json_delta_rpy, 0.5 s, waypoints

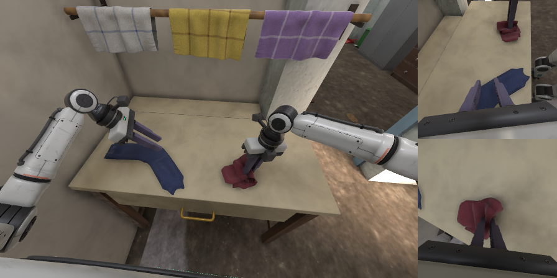R 468 -114 807, -5 17 -98, 29 -94 -18, 13. L 509 240 880, 19 -53 -83, -94 -33 0, 38. Base. Head 6 49. Camera 147 8 1340, 66 7 -75, 10 -100 0

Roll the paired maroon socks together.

{"right": {"position": {"x": -2.2, "y": 3.9, "z": 3.9}, "rotation": {"roll": -6.4, "pitch": -1.7, "yaw": 0.7}, "grip": 0.06}, "left": {"position": {"x": 0.7, "y": 0.2, "z": -0.3}}, "base": {"forward": 0.1, "left": 0.0, "turn_left": 0.0}}
